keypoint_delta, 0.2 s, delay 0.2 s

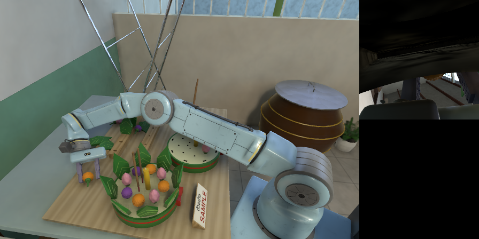R -302 520 428, 27 56 -78, 94 1 33, 39. Base. Camera 547, 0 56 83, 100 -1 0

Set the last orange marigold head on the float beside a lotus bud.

R500500500518500506482500494 B500500500
